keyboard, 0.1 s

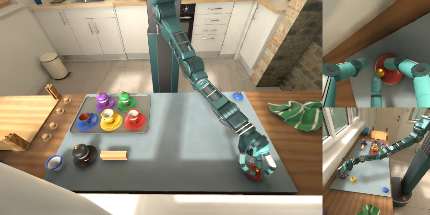R 343 567 178, 32 78 -54, -40 63 67, 30, tips 0 -23 152, 20 12 152, -20 11 152. Base. Camera 628, -3 75 66, 100 4 0

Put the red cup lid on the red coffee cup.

> x1 thumb 0 -1 1 index 1 1 0
